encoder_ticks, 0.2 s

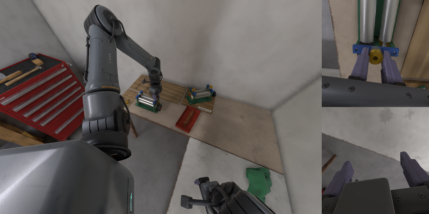R joints 135 0 -119 122 -43 25 -149, 319 24 243, 0 0 -100, 0 -100 0, 94. L joints 7 122 -58 107 -35 18 59, 217 651 133, 0 0 -100, 62 79 0, 27. Torso joints 643. Base. Head 82 52. Camera 171 74 754, 9 61 -79, 99 -14 0
3584,2043,693,3433,1562,2329,350,94,2125,3433,1389,3266,1648,2254,2721,27,643,0,0,2048,2977,2642

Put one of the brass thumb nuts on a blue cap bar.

3584,2043,693,3433,1562,2329,350,94,2124,3428,1389,3264,1649,2251,2720,0,643,0,0,2048,2976,2642
